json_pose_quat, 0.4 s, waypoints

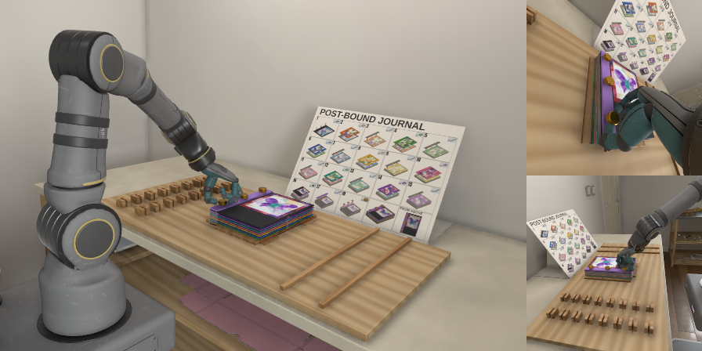R 447 62 888, -2 0 -100, 82 -58 -1, 14, tips 14 21 90, 14 58 92, 6 37 59. Base. Camera -265 -634 1254, 75 60 -28, 64 -77 5
{"arm": {"position": [0.447, 0.062, 0.888], "rotation": [0.003, -0.888, -0.461, 0.008], "gripper": 0.014, "thumb": [0.014, 0.021, 0.090], "index": [0.014, 0.058, 0.092], "middle": [0.006, 0.037, 0.059]}, "base": [0.000, 0.000, 0.000]}

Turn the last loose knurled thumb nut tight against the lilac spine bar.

{"arm": {"position": [0.449, 0.062, 0.889], "rotation": [0.002, -0.679, -0.734, 0.000], "thumb": [0.015, 0.021, 0.090], "middle": [0.005, 0.037, 0.062]}}
